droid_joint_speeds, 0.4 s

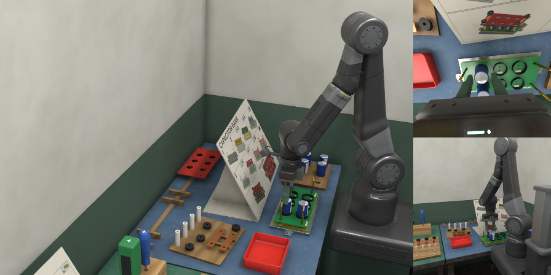R joints -28 22 125 0 32 27, 327 66 867, 0 0 -100, 0 -100 0, 42. Torso joints 424. Base. Camera 108 1512 1766, 29 -85 -43, -94 -33 2

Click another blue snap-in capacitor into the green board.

[0.66, -0.32, -0.05, 0.01, 0.37, -0.28, 0.54, 0.000, 0.000, 0.000, 0.000]
